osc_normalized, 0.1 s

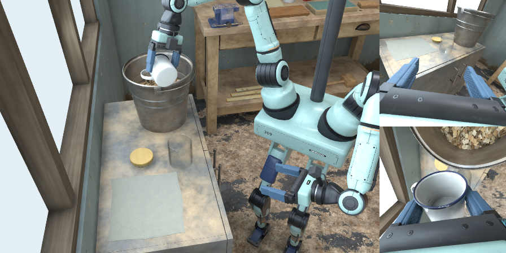R 322 -426 1142, 40 -1 -92, -84 40 -37, 81. L 401 53 960, 3 -98 -21, -100 -3 0, 94. Camera 1086 274 1748, -61 -47 -64, -59 81 -3

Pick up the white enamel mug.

[-0.042, -0.075, -0.003, 0.092, 0.017, -0.052, -0.52, 0.000, 0.000, 0.000, 0.000, 0.000, 0.000, -1.00]
